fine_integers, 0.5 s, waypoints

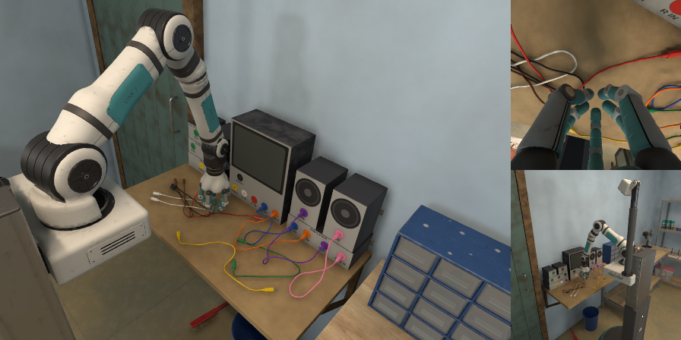R 523 93 67, 0 0 -100, -53 -85 0, 22, tips 0 -19 147, 18 -6 147, 11 15 147, -12 16 146, -18 -6 146. Base. Camera -96 -623 853, 63 55 -55, 69 -72 7
52282,9286,6747,30166,-8675,40,2204,0,-1881,14651,1805,-592,14667,1112,1496,14674,-1159,1582,14637,-1846,-590,14647,0,0,0

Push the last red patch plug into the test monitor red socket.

51248,7994,5051,30168,-8672,51,539,0,-1443,14534,1265,-403,14542,814,1042,14549,-831,1156,14513,-1362,-402,14523,-1,0,0
